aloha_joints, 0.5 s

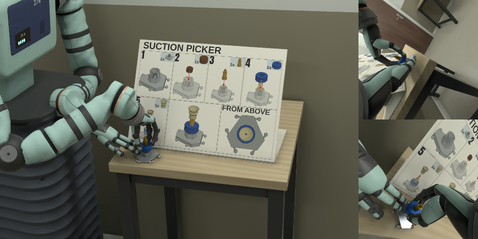R joints 30 17 -34 103 72 -91 2, 408 -5 42, 0 0 -100, 27 96 0, 27, tips 14 20 104, 21 59 106, 5 59 105. L joints 14 6 -66 108 6 -123 102, 305 6 -15, 11 24 -97, -99 -2 -11, 25, tips 47 -87 63, 23 -121 81, 4 -129 86. Torso joints 247. Base. Camera 1040 -1273 827, -34 82 -45, 93 36 -5
[0.253, 0.112, -1.147, 1.881, 0.106, -2.149, 1.779, 0.31, 0.047, -0.087, 0.063, 0.023, -0.121, 0.081, 0.004, -0.129, 0.086, 0.528, 0.298, -0.588, 1.802, 1.252, -1.597, 0.033, 0.33, 0.014, 0.020, 0.104, 0.021, 0.059, 0.106, 0.005, 0.059, 0.105, 0.247, 0.000, 0.000, 0.000]

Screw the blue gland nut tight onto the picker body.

[0.245, 0.093, -1.093, 1.838, 0.196, -2.149, 1.730, 0.13, 0.047, -0.087, 0.063, 0.027, -0.092, 0.101, 0.007, -0.113, 0.100, 0.481, 0.293, -0.624, 1.880, 1.015, -1.558, 0.340, 0.39, 0.013, 0.017, 0.104, 0.021, 0.062, 0.106, 0.005, 0.062, 0.105, 0.247, 0.000, 0.000, 0.000]
